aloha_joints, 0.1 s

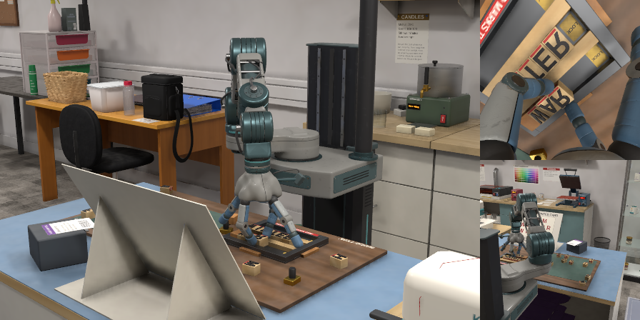R joints 34 -80 44 81 -2 55 48, 512 242 46, -3 1 -100, 100 -1 -3, 29, tips 0 -25 158, 116 0 144, 0 23 157, -120 0 142. Torso joints 572. Base. Camera 1594 1189 585, -71 -66 -24, -68 73 -1
[0.596, -1.392, 0.776, 1.418, -0.044, 0.960, 0.840, 0.18, 0.000, -0.025, 0.158, 0.116, 0.000, 0.144, 0.000, 0.023, 0.157, -0.120, 0.000, 0.142, 0.572, 0.000, 0.000, 0.000]

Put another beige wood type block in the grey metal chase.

[0.595, -1.391, 0.778, 1.418, -0.045, 0.959, 0.841, 0.18, 0.000, -0.026, 0.158, 0.116, 0.000, 0.144, 0.000, 0.024, 0.157, -0.121, 0.000, 0.141, 0.572, 0.000, 0.000, 0.000]
